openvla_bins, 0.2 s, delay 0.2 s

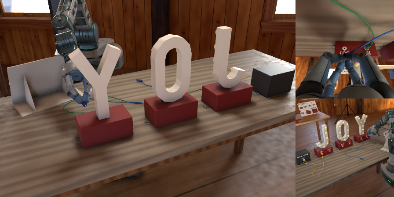R -254 0 1057, 31 92 -25, 83 -39 -40, 4, tips 0 -13 157, 19 0 159, 0 10 156, -10 0 155. Base. Camera 599, -3 -88 -47

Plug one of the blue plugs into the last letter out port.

130 143 131 129 132 130 0 128 128 128 128 128 128 128 128 128 128 128 128 128 128 128
